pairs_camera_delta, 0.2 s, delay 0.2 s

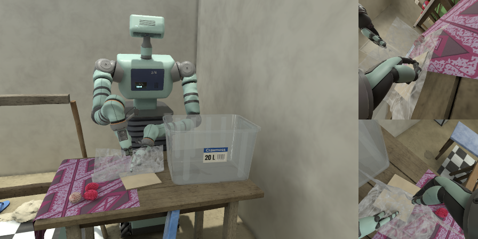R -199 135 979, 5 67 74, 27 71 -65, 0, tips 11 36 105, 14 45 106, 5 38 53. L -189 233 1129, -6 100 -5, 27 6 96, 0, tips 28 -66 79, 24 -93 102, 5 -34 53. Camera 1109, 2 -97 -24

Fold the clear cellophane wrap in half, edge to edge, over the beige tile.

R: position x=+1 y=+16 z=-14 rotation rx=+0.9 ry=+3.7 rz=+1.7 grip=+1 thumb thumb_x=+3 thumb_y=+15 thumb_z=-5 index index_x=+3 index_y=-15 index_z=-6 middle middle_x=+0 middle_y=+0 middle_z=+0 | L: position x=+0 y=+0 z=+0 thumb thumb_x=+0 thumb_y=+0 thumb_z=+0 index index_x=+0 index_y=+0 index_z=+0 middle middle_x=+0 middle_y=+0 middle_z=+0
